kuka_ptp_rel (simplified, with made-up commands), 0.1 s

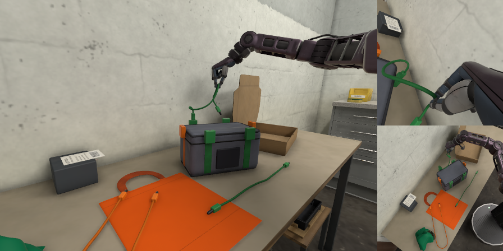R joints 80 116 -68 77 101 -61 -17, 249 -673 305, 9 -8 -99, 91 -39 11, 0, tips 12 31 105, 14 44 106, 5 38 53, -9 36 47, -18 35 43. Torso joints 630. Base. Camera 510 89 314, -18 -96 -22, -98 18 1

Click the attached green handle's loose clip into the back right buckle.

PTP_REL {A1 -0.28, A2 1.18, A3 0.38, A4 4.15, A5 -0.48, A6 0.56, A7 4.69}
